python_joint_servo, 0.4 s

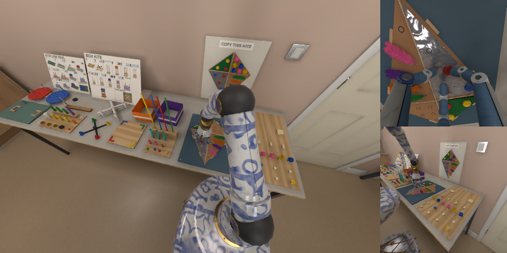R joints -29 42 -4 108 6 30 -28, 462 197 779, 0 1 -100, 66 75 0, 32, tips 0 -24 147, 21 12 147, -21 12 147. Torso joints 503. Base. Camera 11 170 1519, 58 15 -80, 25 -97 0
arm.servo_j([-0.505, 0.730, -0.069, 1.882, 0.106, 0.532, -0.487])
arm.gripper.move(0.032)
arm.move_thumb(0.000, -0.024, 0.147)
arm.move_index(0.021, 0.012, 0.147)
arm.move_middle(-0.021, 0.012, 0.147)
torso.move(0.503)
base.move(0.000, 0.000, 0.000)

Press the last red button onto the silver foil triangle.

arm.servo_j([-0.478, 0.746, -0.064, 1.882, 0.104, 0.516, -0.508])
arm.move_middle(-0.022, 0.012, 0.147)
